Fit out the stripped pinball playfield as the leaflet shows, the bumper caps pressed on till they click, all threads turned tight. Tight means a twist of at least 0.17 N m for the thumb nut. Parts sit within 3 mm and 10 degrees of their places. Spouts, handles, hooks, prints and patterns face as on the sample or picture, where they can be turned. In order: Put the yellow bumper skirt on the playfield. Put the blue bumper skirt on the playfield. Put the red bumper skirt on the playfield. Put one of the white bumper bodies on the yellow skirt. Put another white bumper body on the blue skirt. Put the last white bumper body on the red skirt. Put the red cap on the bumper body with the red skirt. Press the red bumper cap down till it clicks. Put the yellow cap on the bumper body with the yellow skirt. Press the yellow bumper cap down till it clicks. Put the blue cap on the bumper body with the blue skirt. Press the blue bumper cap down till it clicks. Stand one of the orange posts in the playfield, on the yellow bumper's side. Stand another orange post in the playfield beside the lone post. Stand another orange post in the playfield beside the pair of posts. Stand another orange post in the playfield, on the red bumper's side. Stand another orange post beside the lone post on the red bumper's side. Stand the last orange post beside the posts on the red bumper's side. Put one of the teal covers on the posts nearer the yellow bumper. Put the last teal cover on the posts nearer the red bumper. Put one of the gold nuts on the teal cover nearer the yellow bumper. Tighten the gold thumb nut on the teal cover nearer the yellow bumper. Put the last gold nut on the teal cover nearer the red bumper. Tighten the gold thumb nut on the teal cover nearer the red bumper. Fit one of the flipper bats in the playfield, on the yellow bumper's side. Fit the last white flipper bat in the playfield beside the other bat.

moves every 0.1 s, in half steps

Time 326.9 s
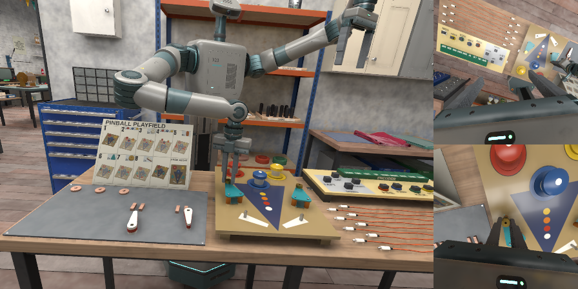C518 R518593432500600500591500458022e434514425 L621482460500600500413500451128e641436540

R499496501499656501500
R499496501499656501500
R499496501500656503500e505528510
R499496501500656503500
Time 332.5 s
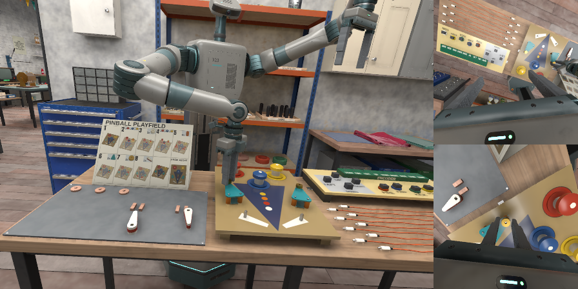C518 R518593432500600501559500581033e436506422 L621482460500600500413500451128e641436540

hold
R499498501
hold
hold
R499498501500500500467
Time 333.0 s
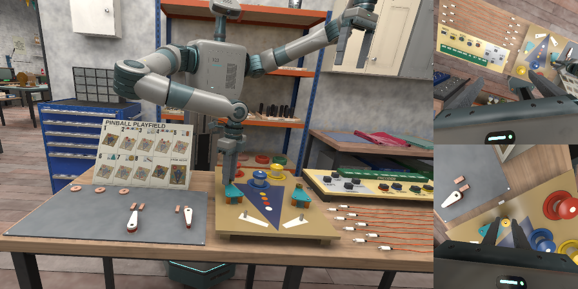C518 R518593432500600501556500583033e436506422 L621482460500600500413500451128e641436540

hold
hold
hold
R499498501500520500500
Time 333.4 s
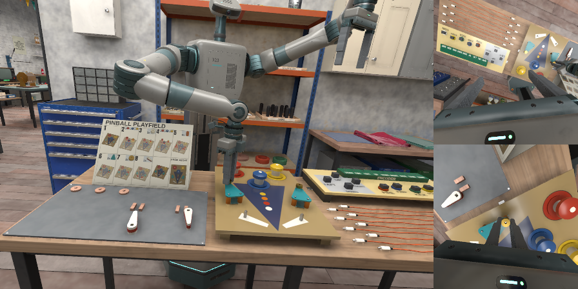C518 R518593432500600501556500583023e436506422 L621482460500600500413500451128e641436540

R499498501500556500500
R499498501500596500500
R499498501500626500500
R499498501500642500500e497520506
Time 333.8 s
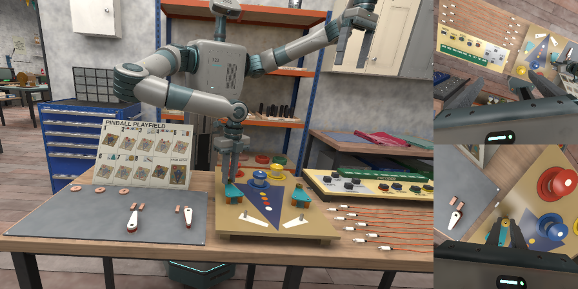C518 R518593432500600501588500547023e435508423 L621482460500600500413500451128e641436540

R499498501500650500500
R499498501500654500500
R499498501500656500500
R499498501501656501500
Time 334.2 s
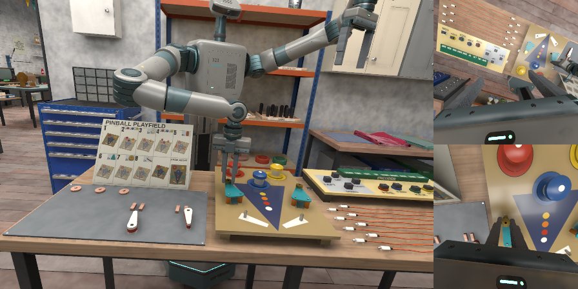C518 R518593432501600501595500468023e434512424 L621482460500600500413500451128e641436540

R499498501501656501500
R499498501501656501500
R499498501501656501500
R499498501501656501500
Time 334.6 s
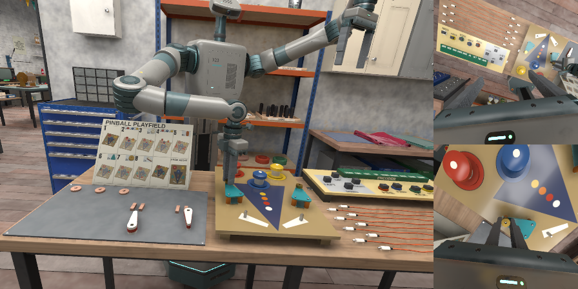C518 R518593432501600500541500409023e433518426 L621482460500600500413500451128e641436540

R499496501501656501500
R499496501501656501500
R499496501501656501500e503530511
R499496501501656501500
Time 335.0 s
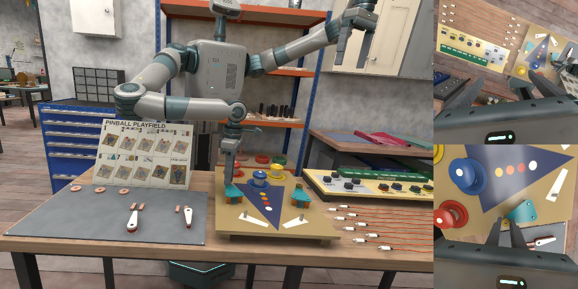C518 R518593432500600499460500408023e433523428 L621482460500600500413500451128e641436540

R499496501503656500500
R499496501503656500500
R499496501503656500500
R499496501501656499500
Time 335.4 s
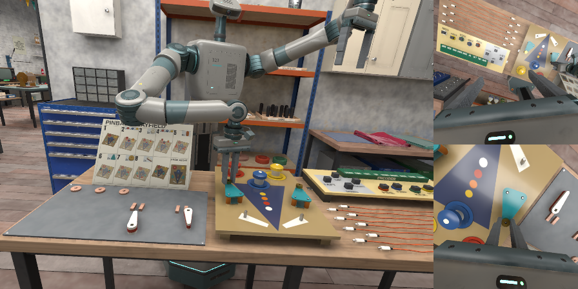C518 R518593432500600500405500468023e433529430 L621482460500600500413500451128e641436540

R499496501500656500500
R499496501500656500500
R499496501500656500500
R499496501500652500500
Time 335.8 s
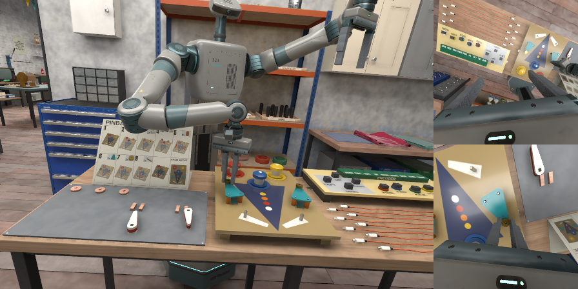C518 R518593432500600500412500548023e434535434 L621482460500600500413500451128e641436540

R499496501500644500500e510538522
R499496501500616500500
R499496501500574500500
hold
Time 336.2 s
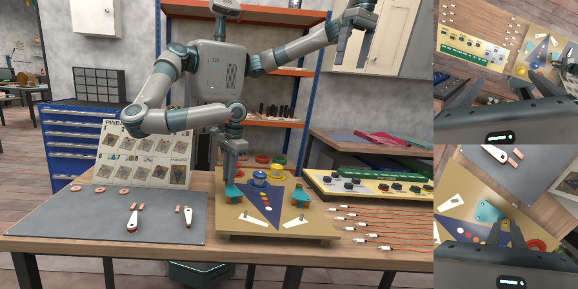C518 R518593432500600500453500588023e435541437 L621482460500600500413500451128e641436540

hold
hold
R499496501500502500500
hold
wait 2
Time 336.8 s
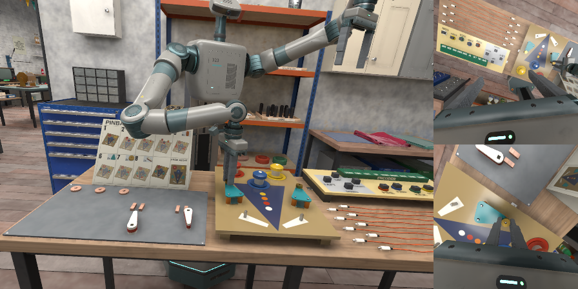C518 R518593432500600500457500590023e435541437 L621482460500600500413500451128e641436540

R499496501500500500510
hold
hold
hold
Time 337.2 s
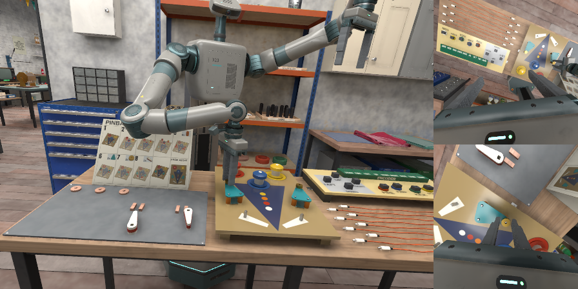C518 R518593432500600500457500590033e435541437 L621482460500600500413500451128e641436540

R497498503500480500500
R497498503500444500500
R499498501500406500500
R500498503501376499500
